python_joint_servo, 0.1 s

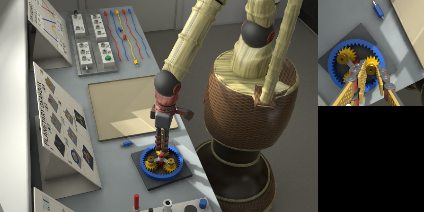R joints -56 12 36 92 0 40 60, 342 452 76, 1 0 -100, -8 -100 0, 22. Torso joints 138. Base. Camera 265 1357 1085, 8 -73 -67, -99 -14 4
arm.servo_j([-0.969, 0.216, 0.625, 1.598, -0.008, 0.690, 1.054])
arm.gripper.move(0.022)
torso.move(0.138)
base.move(0.000, 0.000, 0.000)

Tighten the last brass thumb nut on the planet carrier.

arm.servo_j([-0.970, 0.217, 0.624, 1.599, 0.002, 0.695, 1.571])
arm.gripper.move(0.000)
